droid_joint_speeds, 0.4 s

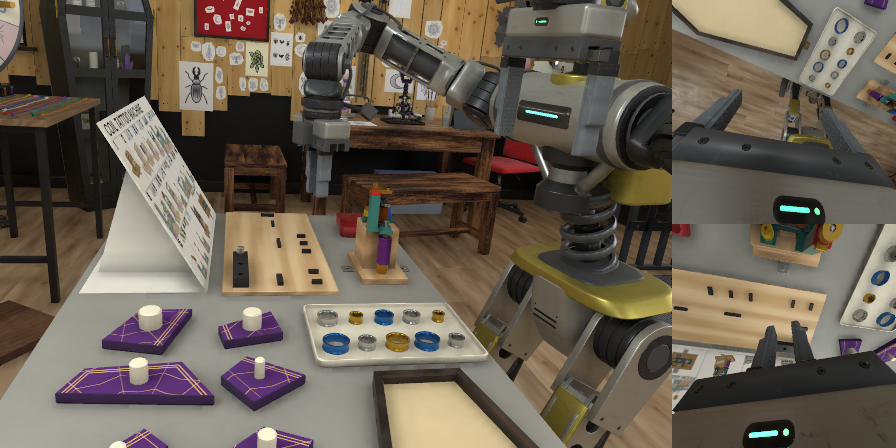R joints 121 37 -120 105 -68 75 47, 426 -156 158, 0 0 -100, -21 98 0, 22. L joints 131 60 -95 114 122 -109 59, 328 252 319, 0 0 -100, 0 -100 0, 110. Torso joints 400. Base. Camera 728 706 383, -35 -89 -30, -94 35 7

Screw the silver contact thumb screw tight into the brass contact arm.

[-0.44, -0.09, 0.08, -0.67, -0.17, 0.00, -1.83, 0.80, 0.00, 0.00, 0.00, 0.01, 0.00, 0.01, 0.00, 0.00, 0.003, 0.000, 0.000, 0.000]
